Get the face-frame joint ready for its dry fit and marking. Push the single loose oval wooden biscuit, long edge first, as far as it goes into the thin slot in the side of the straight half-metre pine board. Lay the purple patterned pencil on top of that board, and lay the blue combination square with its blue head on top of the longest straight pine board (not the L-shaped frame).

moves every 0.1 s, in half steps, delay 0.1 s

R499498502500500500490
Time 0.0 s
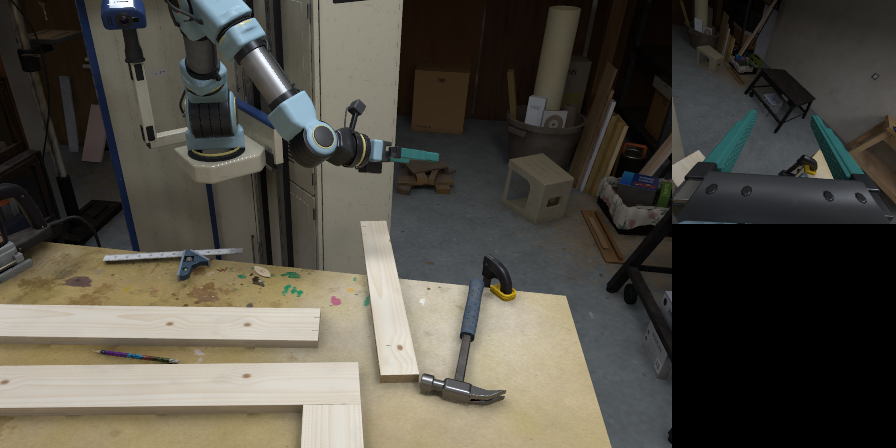C531 R544611504585530544552464423080e435529512

R490504498499500504500
R474512495497500509500
R454524492491502518500
R436534487487502525500
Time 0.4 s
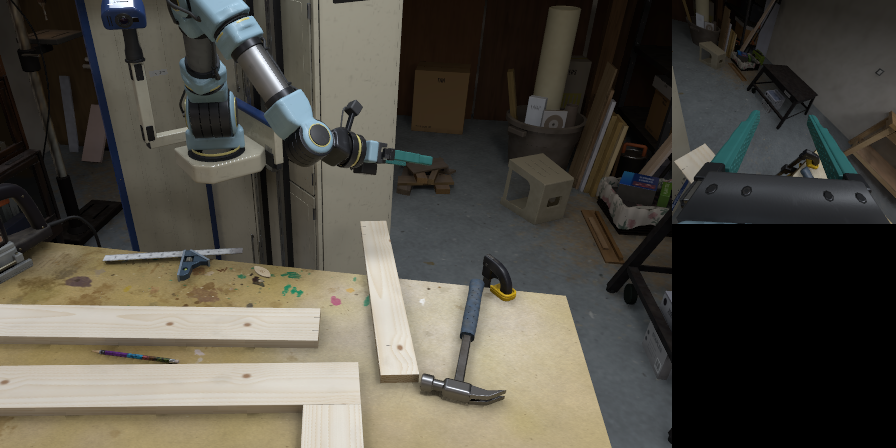C531 R541612504584533543553465423070e435528513

R421542482484502532500
R408548479484502539500
R401550479483502541500
R399552478481502540500
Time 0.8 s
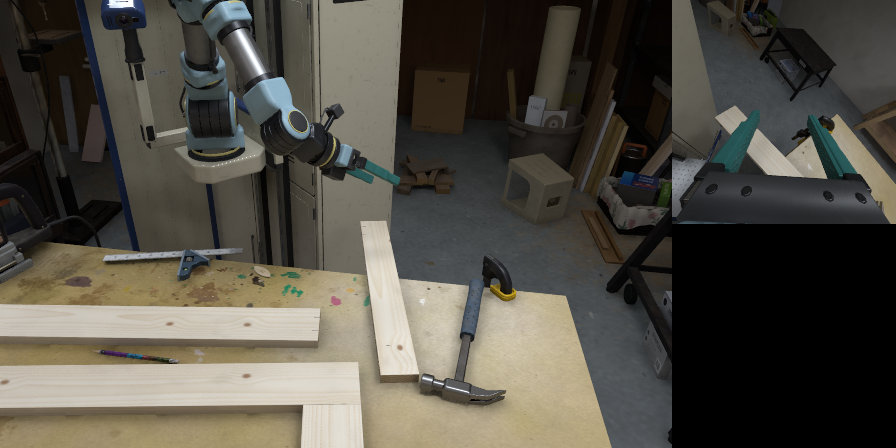C531 R522623499572559536561471426070e432522522

R399552478481502540500
R398552477480504542500
R398550477480504542500
R398550477480502542500
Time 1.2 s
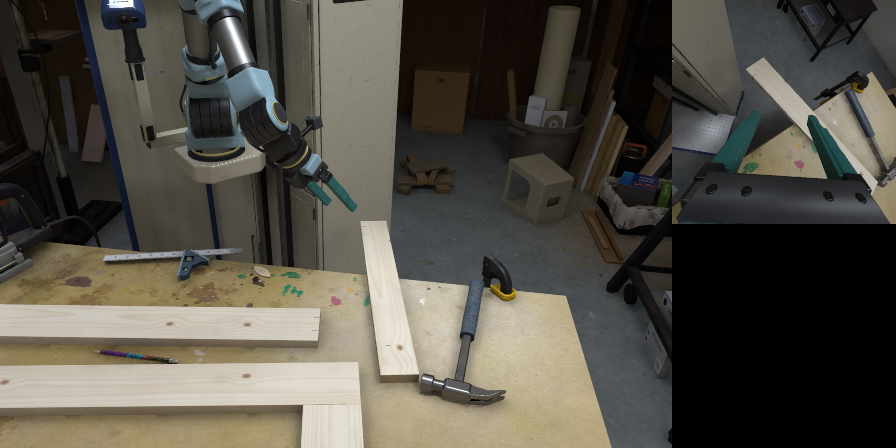C531 R499635494551583524566480428070e431518530

R398550477482502542500
R396548477482502542500
R398546477481502540500
R402548477482502538500
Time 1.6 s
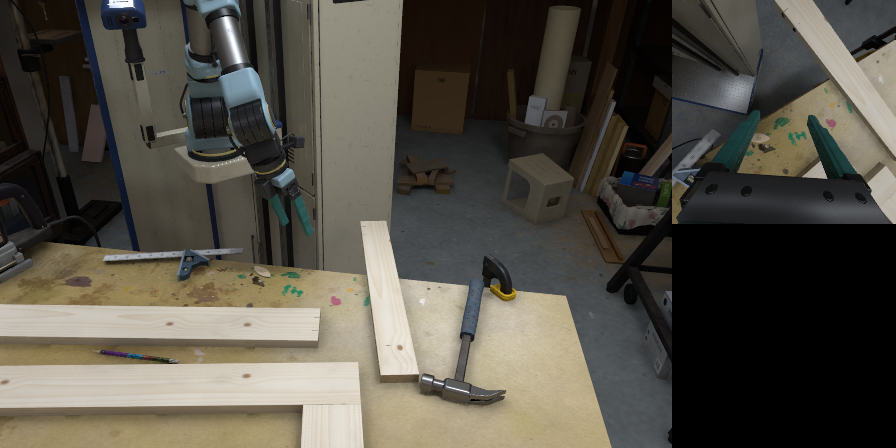C531 R476645489524596511569491429070e433516534

R416552480483502534500
R437554485488502527500
R460550492492502516500
R482544498495500507500
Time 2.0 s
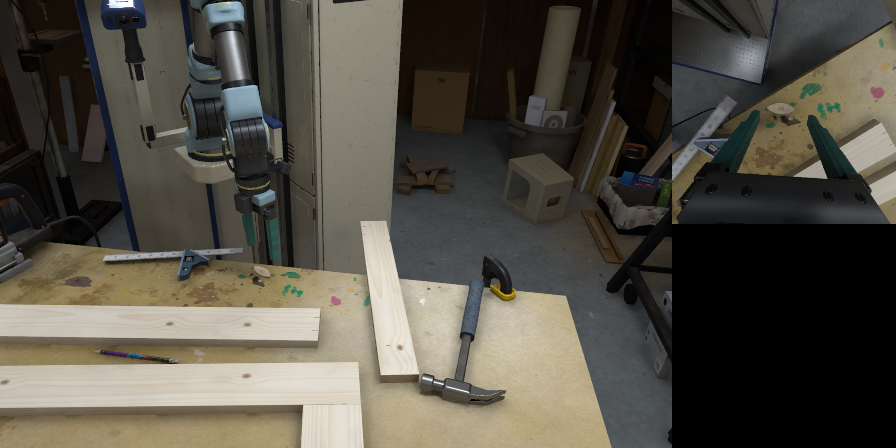C531 R460657485502600501569499428070e439518532

R495528502499500504500
R500510500
hold
hold
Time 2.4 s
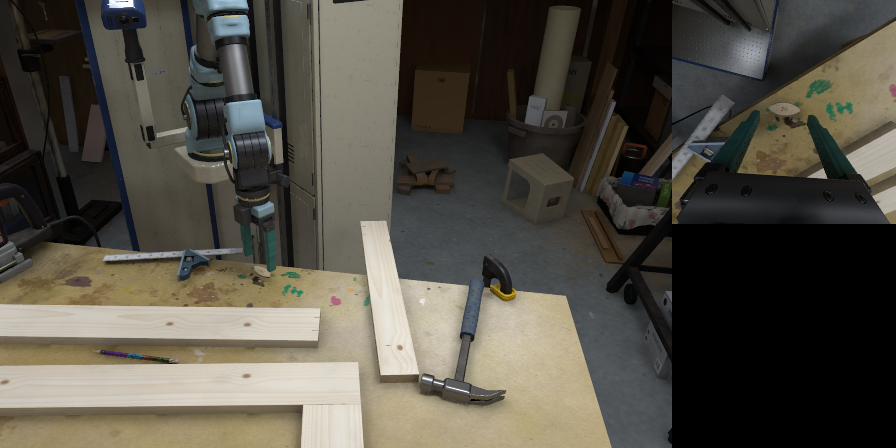C531 R459662485500600500569500428070e442521528

hold
hold
hold
R499498502
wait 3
R500500500
R500504500
R499508502500498500500
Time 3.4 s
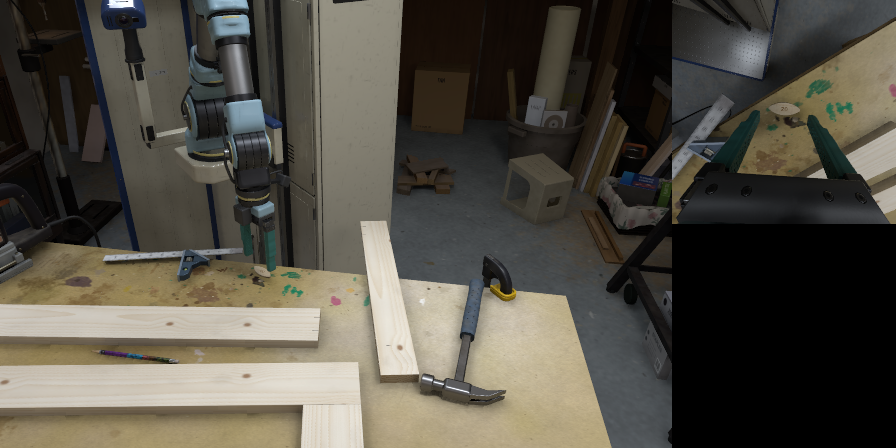C531 R459662485500600500569500428070e442521528

R499510502
R499510502
R499508502
R499508502
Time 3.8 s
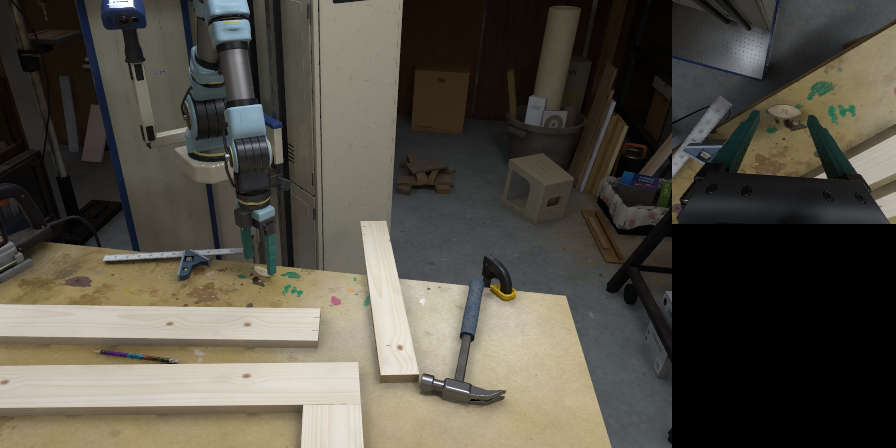C531 R459664485500600500570500428070e443522526

R500508500
R500508500500498500500
R499508502
R499508502
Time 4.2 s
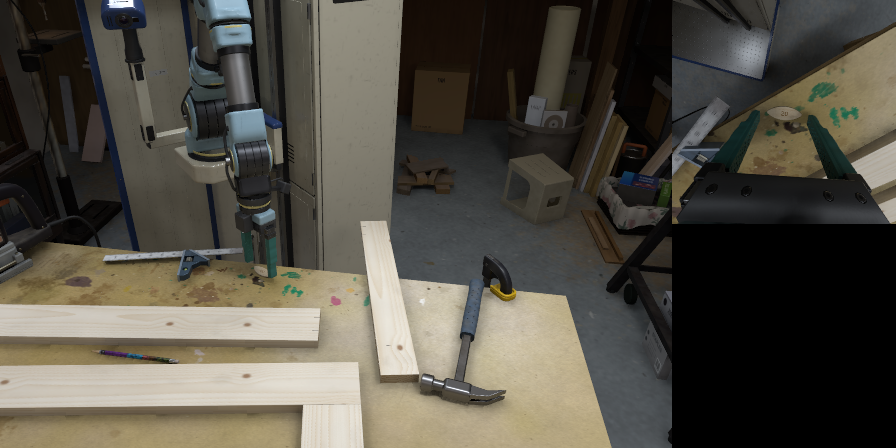C531 R459666485500600500570500429070e443523524

R500508500
R500510500
R500510500
R499508502
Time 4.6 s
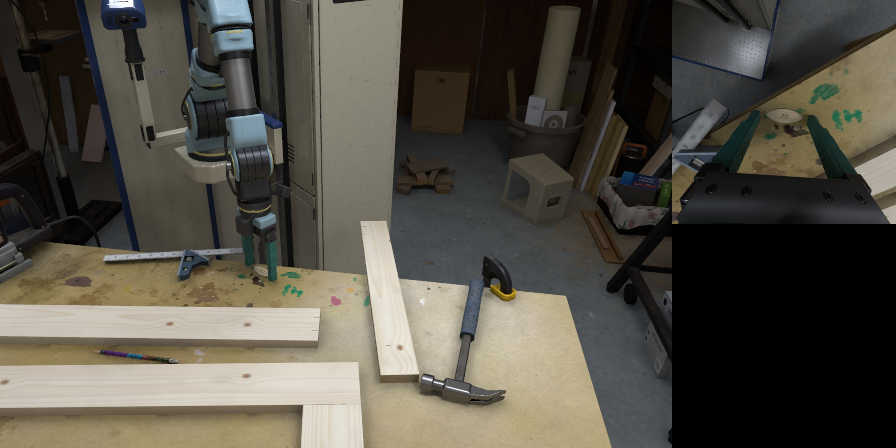C531 R459669486500600500570500429070e444524522

R499508502
R500498500
hold
R499500502
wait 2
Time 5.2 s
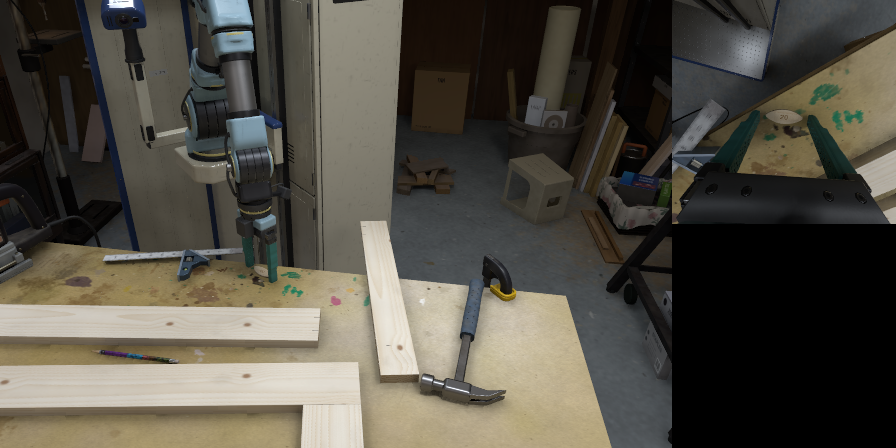C531 R459669485500600500570500429070e444525522

hold
R500498500500500500460
R499498502500500500460
R497500501500500500460
R498500499500500500460
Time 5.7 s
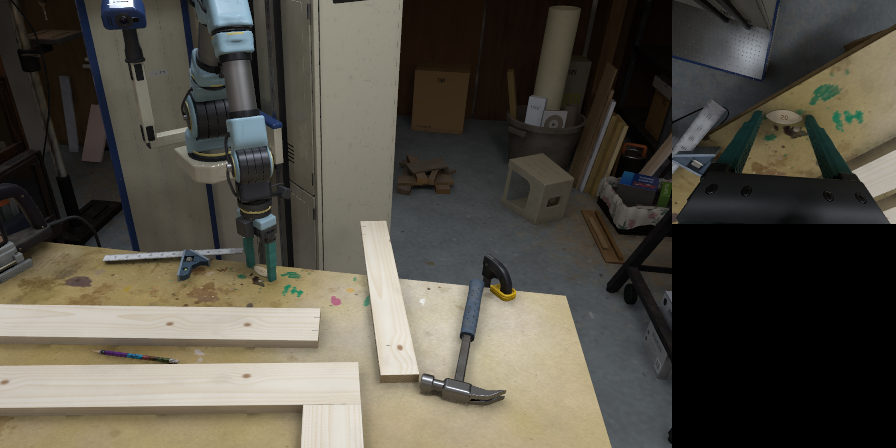C531 R459669486500600500570500429059e445525522

R500498500500500500490
R500498500500500500490
R499500502500500500490
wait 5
R500482500
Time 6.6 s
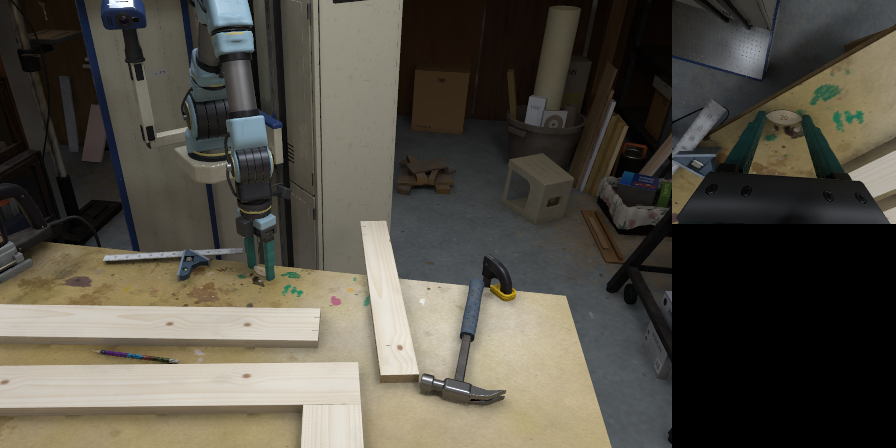C531 R459669486500600500570500429053e445525522

R501464498500502500500
R512448485500506500500
R526444469500510500500
R544460450500518500500
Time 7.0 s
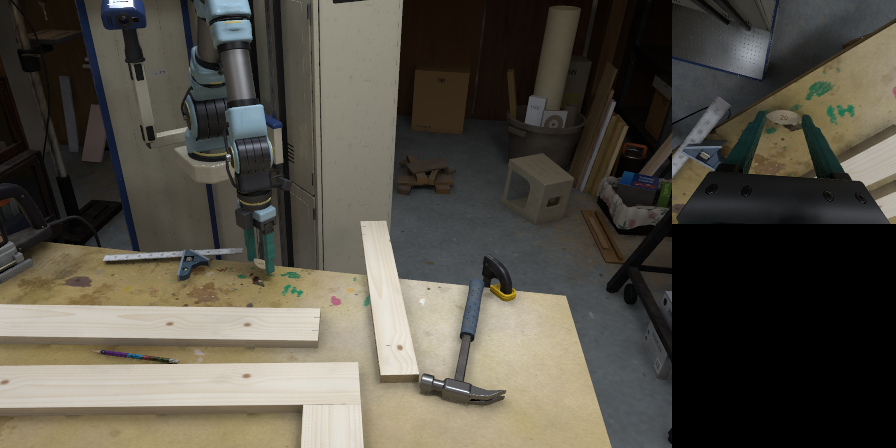C531 R459664485500600500569500428053e443521527

R558480434500524500500
R564492423500526500500
R567496422498528499500
R567498422498528499500
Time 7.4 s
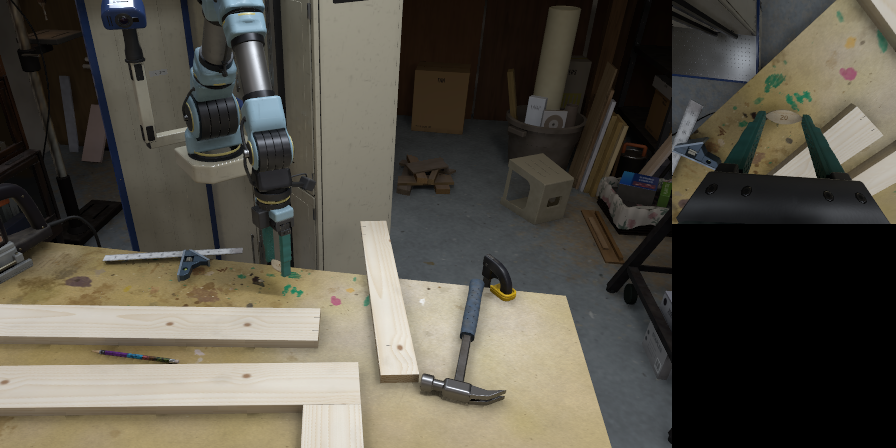C531 R472657470500600501556501417053e449525524

R566496424498526499500
R564496423498528499500
R564496423499528497500
R566496424499526497500
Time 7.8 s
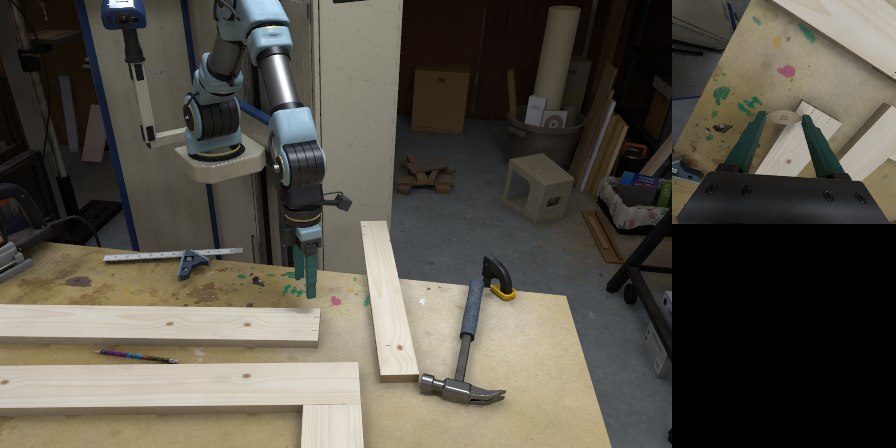C531 R485656455499600500539500408053e459534516

R564496423500526500500
R566498424500528500500
R564500425498526499500
R558506434498522499500
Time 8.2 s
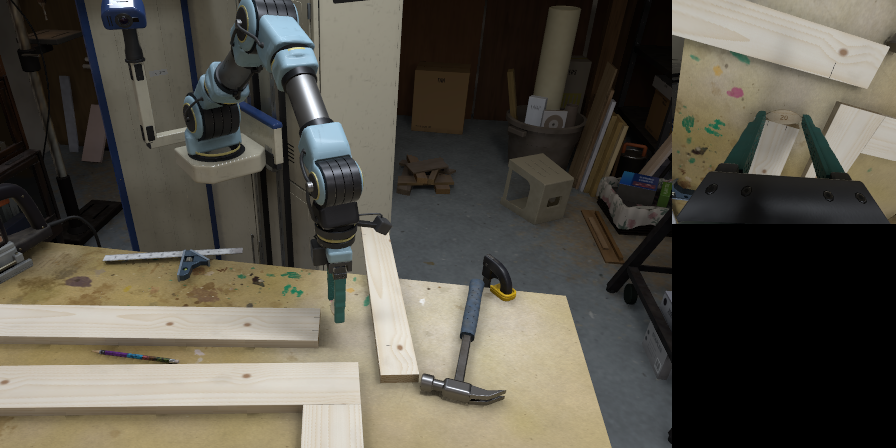C531 R501656436500600501516501401053e469548507

R549514448498520499500
R529522468498512499500
R514524486499504497500
R506516496
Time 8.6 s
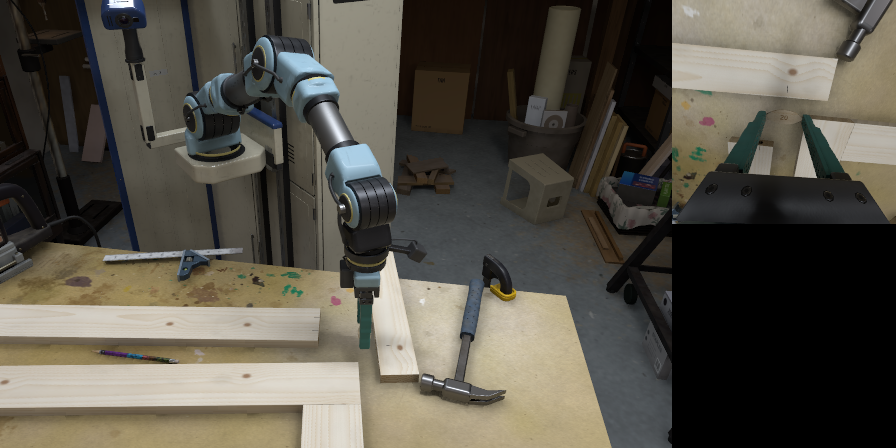C531 R512659424499600501502501400053e475563499

hold
hold
hold
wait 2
R499502502
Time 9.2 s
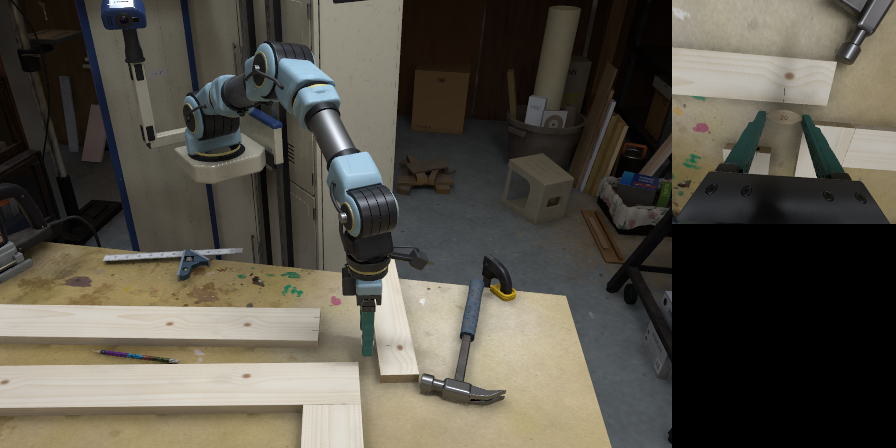C531 R513661424500600500502500400053e475565499

R499506502
R501508503
R501508503500498500500
R501508503
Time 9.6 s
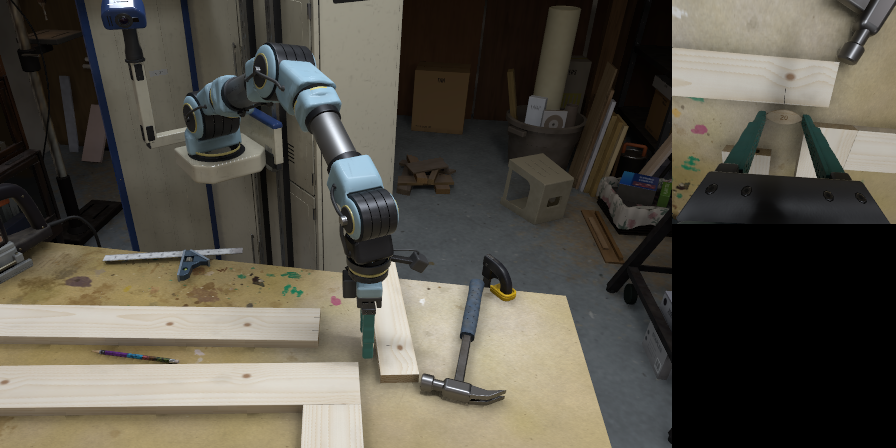C531 R513663424500600500502500400053e475565499

R499508502
R499508502
R499508502
R499506502
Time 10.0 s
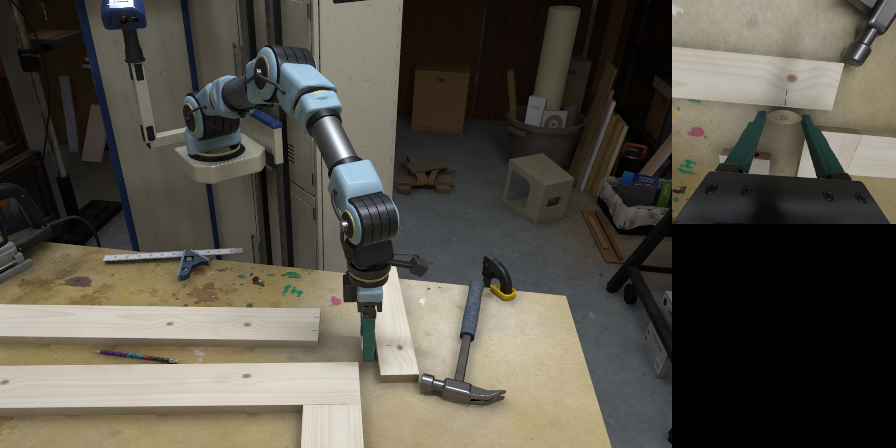C531 R513665424500600500503500400053e476566498

R499506502
R499508502
R500510500
R498508499
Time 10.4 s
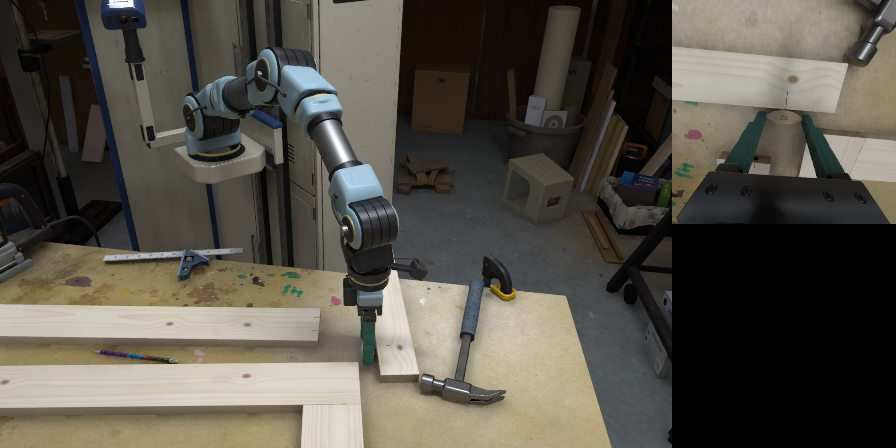C531 R513667424500600500503500400053e476567498

R498508499
R499508502
R499508502
R499508502
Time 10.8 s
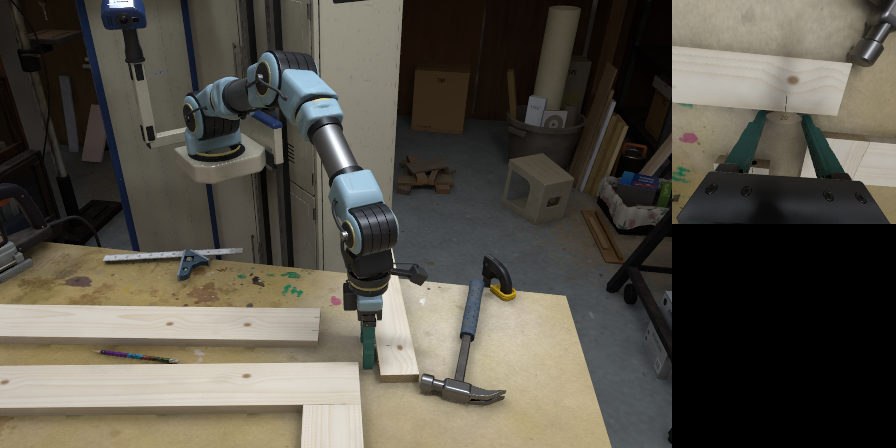C531 R513669424500600500503500400053e476568497

R500498500
R499498502
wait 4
R500492500
R500486500
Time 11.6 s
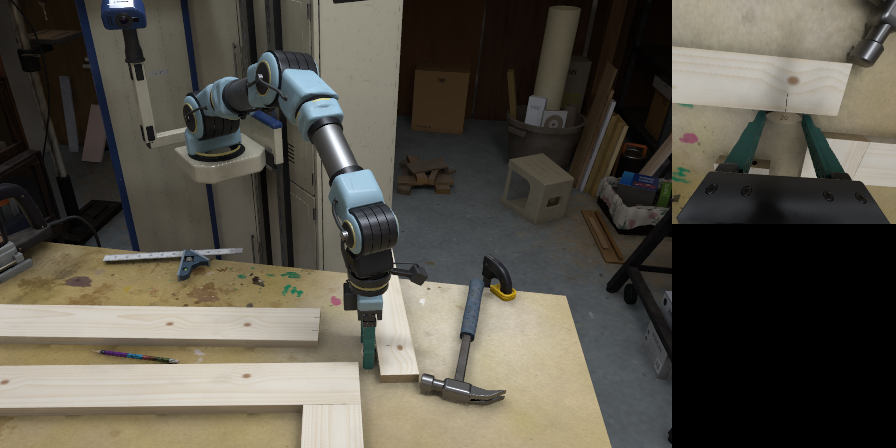C531 R513669424500600500503500400053e476568498

R502488501
R504494501
R504498501
R502498501
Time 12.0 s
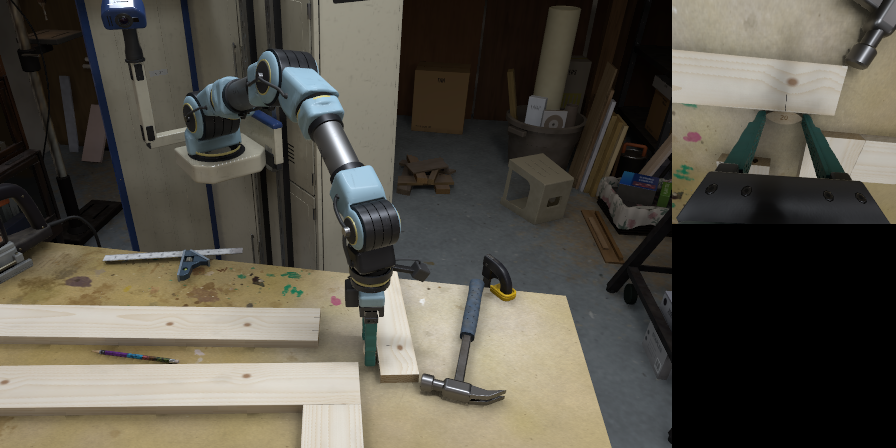C531 R514667424500600500503500400053e476568498

R502498501
R504498501
R504498501
R502498501
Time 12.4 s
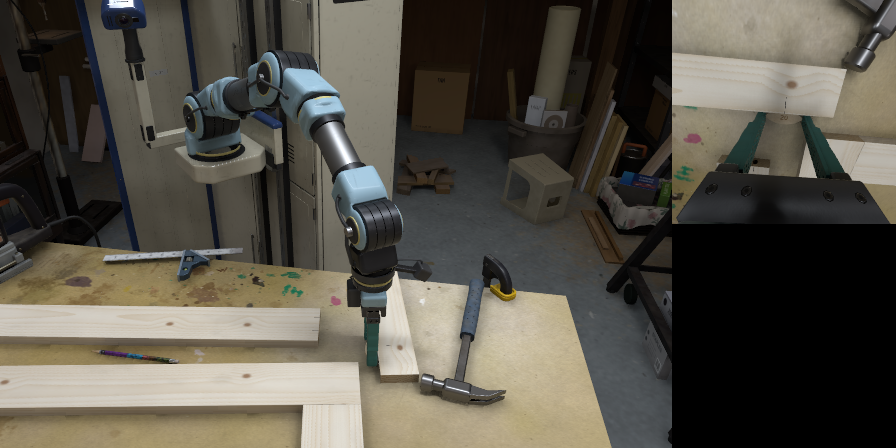C531 R515667424500600500503500400053e477568498

R502498501
R504498501
R506498502
hold
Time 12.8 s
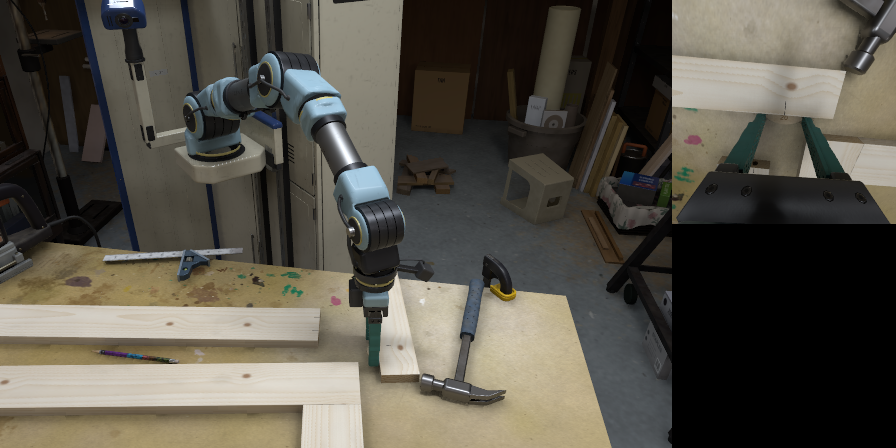C531 R515667424500600500503500400053e477569498

R502498501
hold
hold
hold
R500498500500500500510
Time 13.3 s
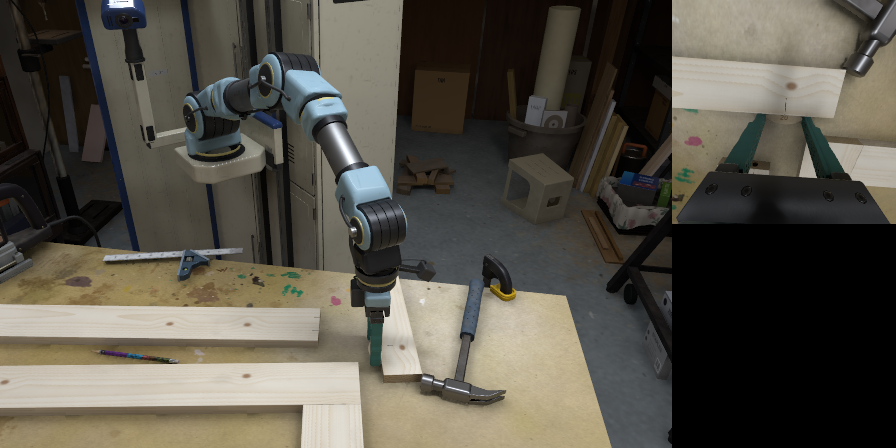C531 R516667424500600500503500400053e477569498

R500498500500500500507
hold
hold
R493498502
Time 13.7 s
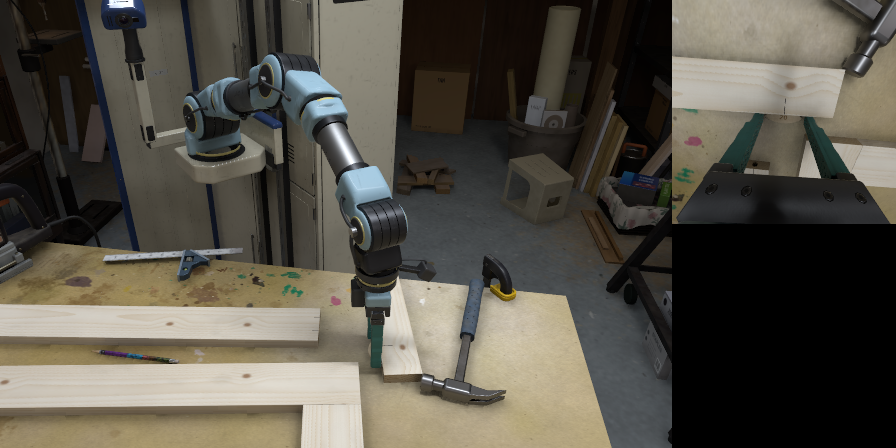C531 R516667424500600500503500400060e478570498

R485498501
R481498499500498500496
R481500499500496500500
R485502501500496500474
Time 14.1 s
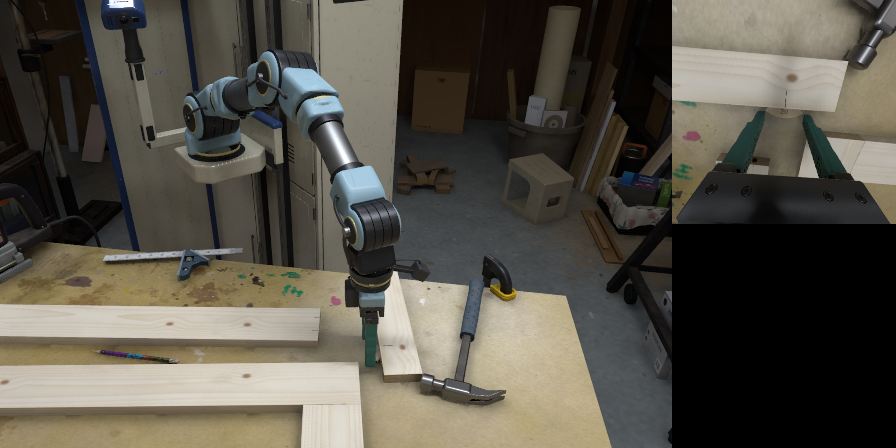C531 R514667424500600500503500400056e476568498

R491502501
hold
hold
hold
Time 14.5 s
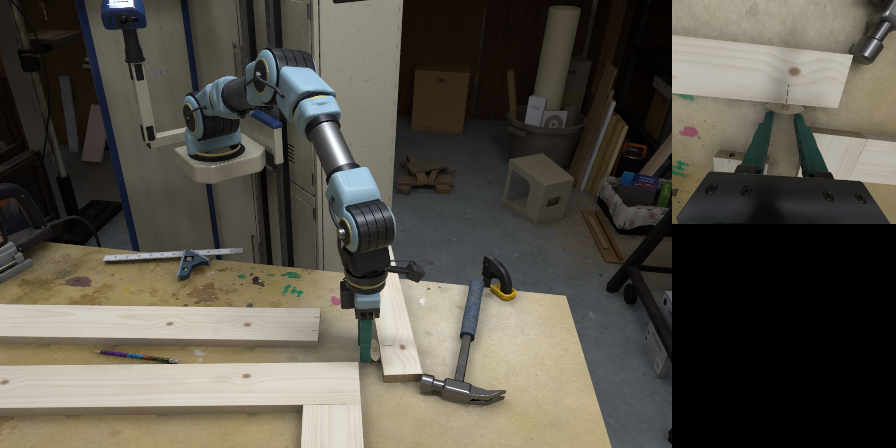C531 R512668424500600500505500400030e476567498

hold
R502498501
R506498500
R508498501
R510496502
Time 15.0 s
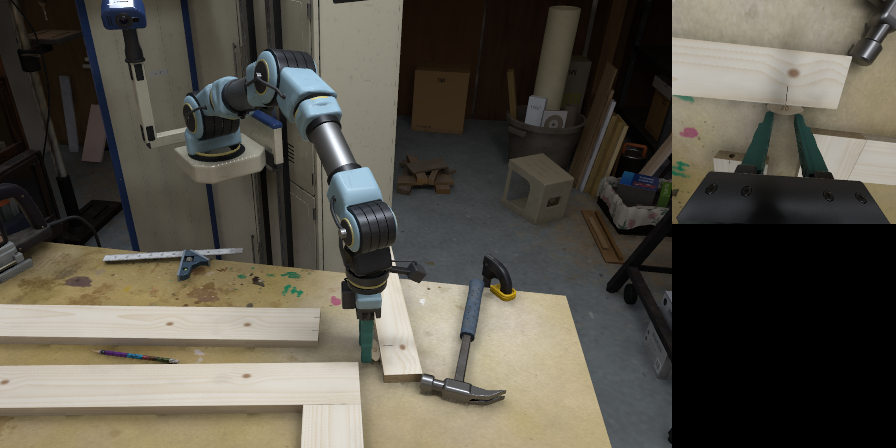C531 R512668424500600500505500400030e476568497

R510496502
R508498501
R508498503
R508498503
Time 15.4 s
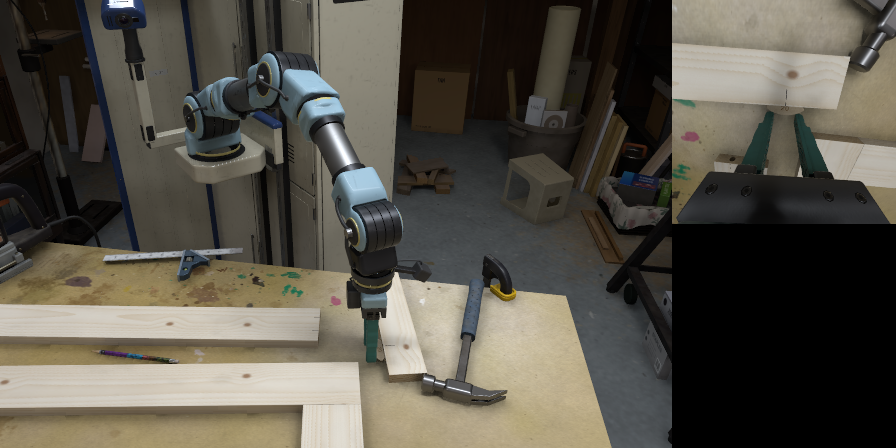C531 R515668424500600500505500400030e477569498

hold
hold
hold
R500496500500496500500
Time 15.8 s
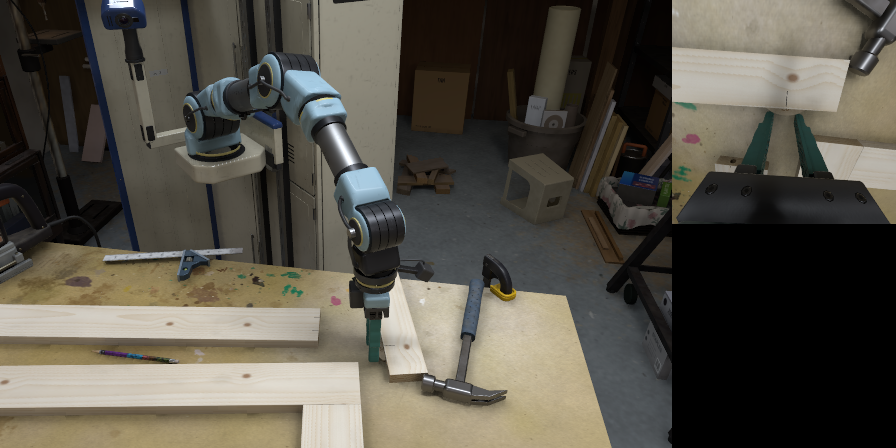C531 R515668424500600500505500400030e477569498

R500496500500494500500
R502496501
R504498501498498499500
R506498502
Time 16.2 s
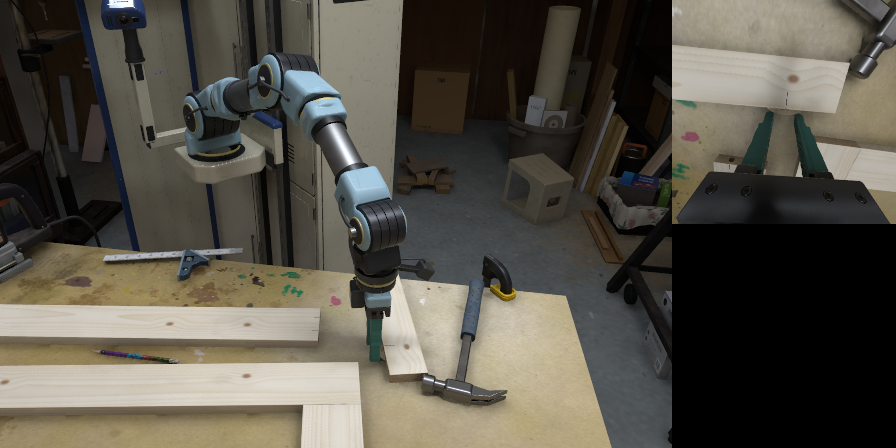C531 R516668424500600500508500400030e477569498

R506498502500500500500
hold
hold
hold
